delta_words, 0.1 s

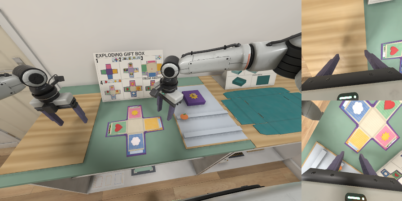R 70 431 337, 1 100 1, -62 -1 78, 62. L -385 441 294, 0 100 0, 99 0 14, 104. Base. Head -10 45. Camera 505, 0 71 71, 100 0 0

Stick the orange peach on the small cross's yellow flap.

R right 57 down 4 away 9 cw 16 L right 0 tipaway 0 B500500500
